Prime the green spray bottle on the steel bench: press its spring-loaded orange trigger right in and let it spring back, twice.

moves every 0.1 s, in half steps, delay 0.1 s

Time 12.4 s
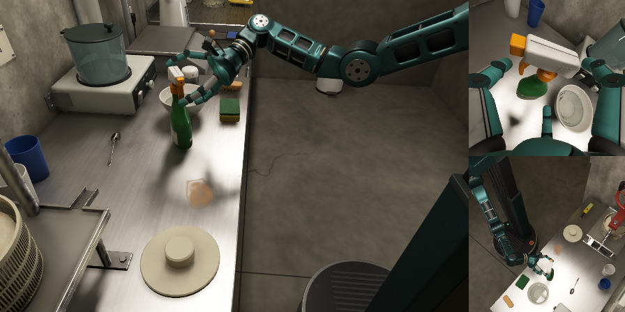C540 R468595434415553491492504600126t500429653i562536653m438536653e574572426

hold
Rt500505500i496498500m504498500
Rt500511500i492495500m508495500
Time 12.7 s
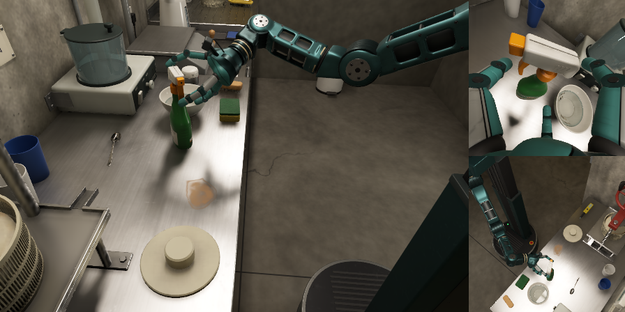C540 R468595434415553491492504600125t500429653i561535653m438536653e574572426

Rt500511500i491495500m509495500
Rt500508500i491495500m509495500
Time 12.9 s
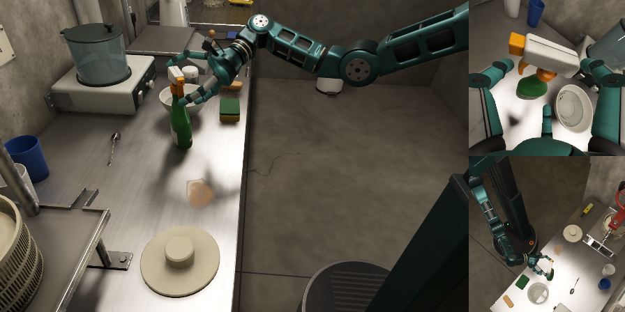C540 R468595434415553491492504600117t500434653i558533653m442533653e574572426

Rt500504500i491495500m509495500
Rt500493500i491495500m509495500
